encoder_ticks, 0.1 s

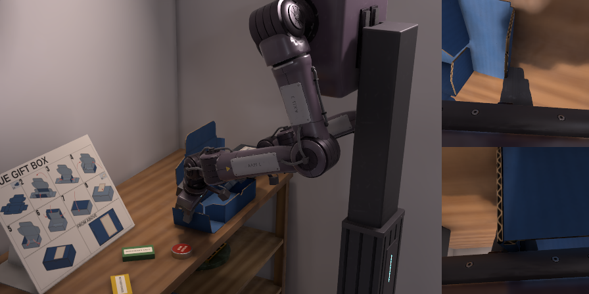R joints -23 -3 -12 89 9 -24 -6, 421 -126 827, 66 7 -74, -11 99 -1, 9. L joints -26 0 2 101 -20 -53 27, 368 173 846, 35 -19 -92, -12 96 -24, 0. Torso joints 928. Base. Camera -599 1415 1642, 53 -77 -35, -82 -57 0
1784,2014,1909,3055,2152,1777,1977,9,1757,2052,2067,3193,1818,1448,2353,0,928,0,0,2048

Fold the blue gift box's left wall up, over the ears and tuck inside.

1783,2013,1907,3055,2146,1777,1977,7,1759,2071,2026,3149,1894,1515,2323,2,926,0,0,2048
